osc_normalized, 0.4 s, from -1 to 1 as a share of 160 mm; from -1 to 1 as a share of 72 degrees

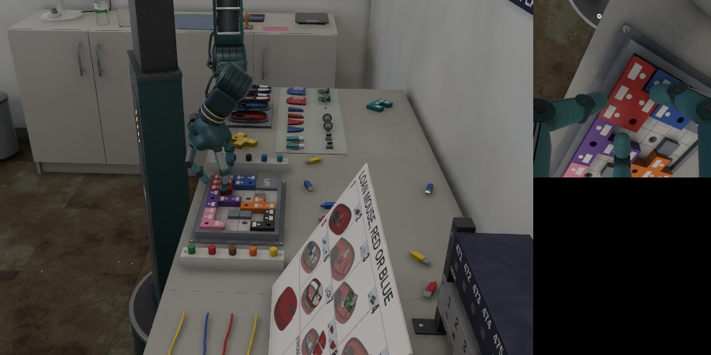R -28 -294 49, 11 1 -99, 93 -35 10, 52, tips 0 -25 150, 34 20 153, -33 19 153. Base. Camera -278 -1464 687, 27 84 -47, 95 -30 0

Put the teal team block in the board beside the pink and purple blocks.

[0.000, 0.000, 0.014, 0.000, 0.000, 0.000, 0.10, 0.000, -0.071, 0.006, 0.003, 0.003, -0.007, -0.004, 0.003, -0.006, 0.000, 0.000, 0.000]
